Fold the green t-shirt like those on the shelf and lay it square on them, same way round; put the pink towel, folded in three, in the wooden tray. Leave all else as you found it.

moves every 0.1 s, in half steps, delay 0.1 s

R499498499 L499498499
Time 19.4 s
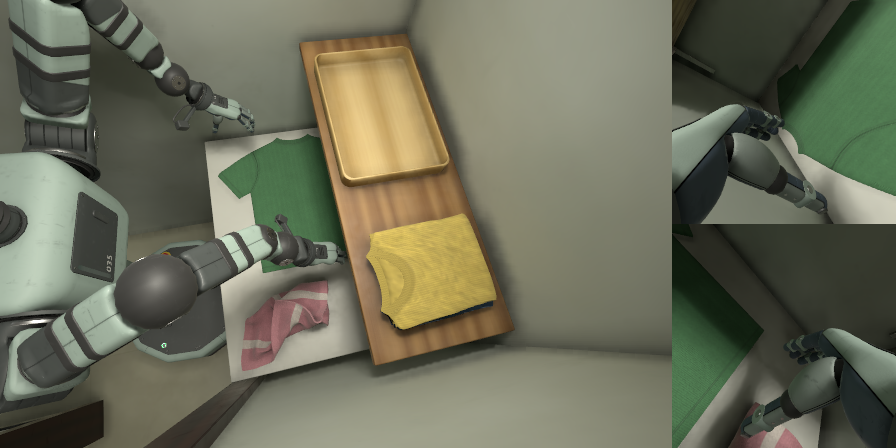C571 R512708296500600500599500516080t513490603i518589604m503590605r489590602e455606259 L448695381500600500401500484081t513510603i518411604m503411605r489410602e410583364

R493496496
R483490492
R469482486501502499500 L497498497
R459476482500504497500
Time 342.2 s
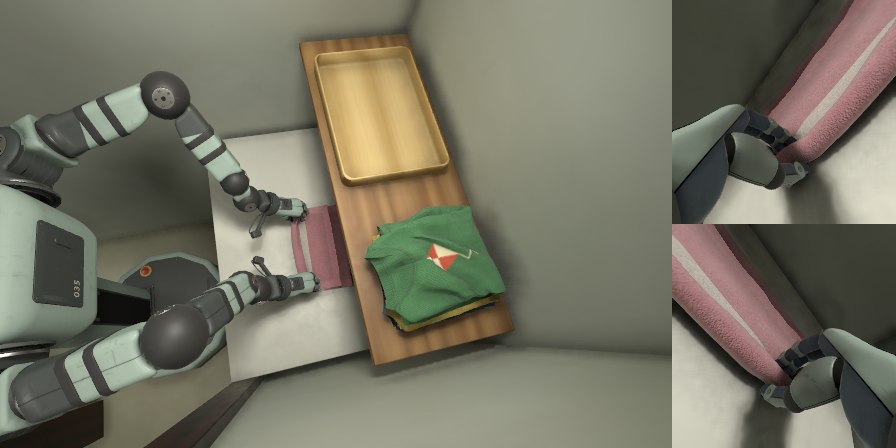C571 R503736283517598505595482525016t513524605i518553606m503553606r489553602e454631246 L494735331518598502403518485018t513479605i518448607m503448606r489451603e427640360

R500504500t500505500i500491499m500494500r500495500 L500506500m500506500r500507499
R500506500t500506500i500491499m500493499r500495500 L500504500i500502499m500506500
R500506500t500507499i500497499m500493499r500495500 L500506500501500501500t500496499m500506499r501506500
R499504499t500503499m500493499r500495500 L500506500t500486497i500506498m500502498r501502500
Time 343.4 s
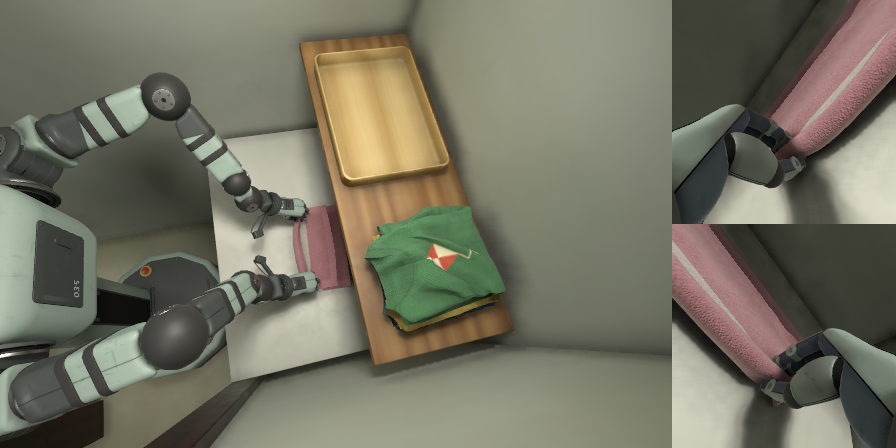C571 R504735283517598505595482525006t514527605i519545606m504546605r489540603e454631246 L496735331518598503403519485008t513473604i518453605m503453605r489457602e427640359

Ri498485494 Lt501481493i499512495m500506498
Rt501525491
Ri498485494m500493498
Lt501480493r500502500
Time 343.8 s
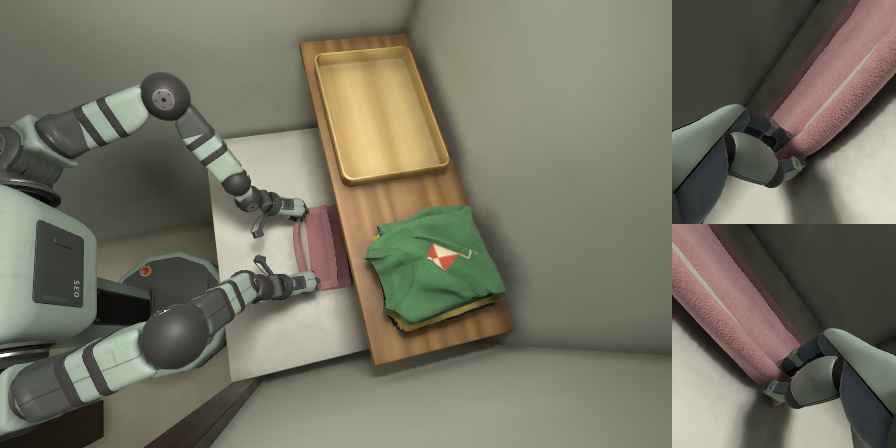C571 R504735283517598505595482525006t512527605i515544606m504546605r489540603e454631246 L496735331518598503403519485007t513473604i519453605m503453605r489457602e427640359

Rm500493497 L496504499
R501496496m500494497 L497498500
R503488497t504526490 L500490500
R504478498499500499500 L503478500
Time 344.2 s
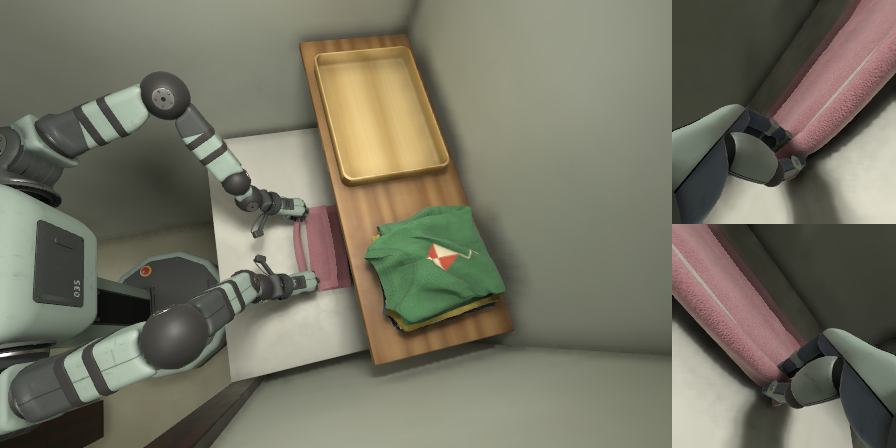C571 R504735283517598505595483525005t511526605i514544606m504545605r489539603e454631246 L496734331518598503403518485007t513472604i519453605m503453605r489458603e427640359

R506466500 L504468501
R504456501501498499500 L503456503
R503450500503498497500 L500450500500500497500
R501448499501498496500 L500448497501498496500m501506498
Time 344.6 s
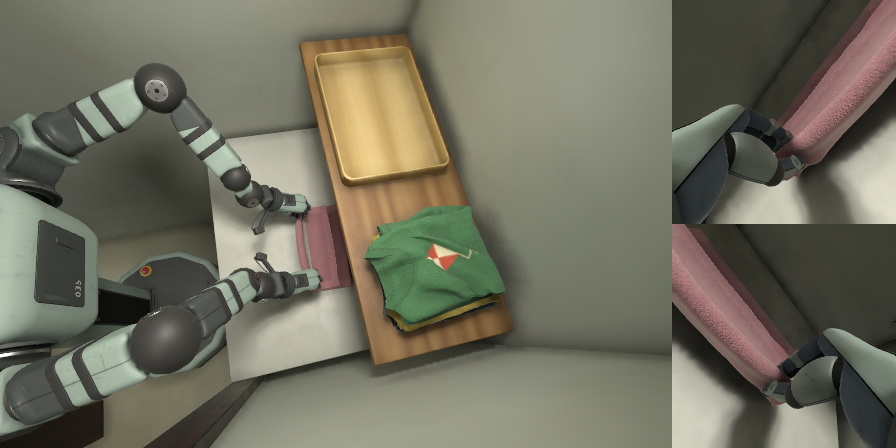C571 R506726284518598505595481526005t511527605i514544606m504545605r489539603e452623244 L497726332518598502403518485006t514472604i519453605m503453605r489458603e425634360

R500448500 L501448499501498496500
R500448500501498496500 L500448500501498496500i498513495m500506497
R500448500 L499448499t501480493m500506497r501502499
R497450500501500496500 L496448499501498496500
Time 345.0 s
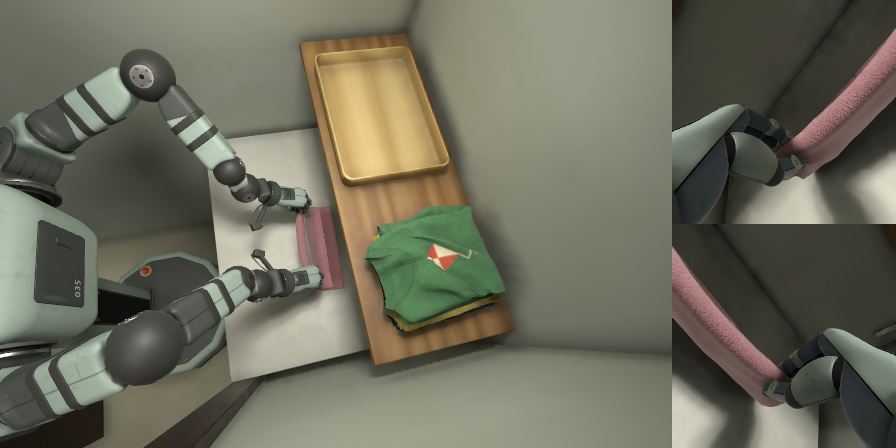C571 R506716284521598506594478527005t511527605i514544606m504545605r489539603e449617243 L497716332521598503404521484006t514472604i519453605m503454605r489458603e423628361

R496450499503500494500 L493448499503500494500e485478508
R491450498503498494500 L489450498503500494500m500507497
R489450498501498496500 L484452497501500496500i498514495r500502500
R487452496501500496500 L483452495500500494500
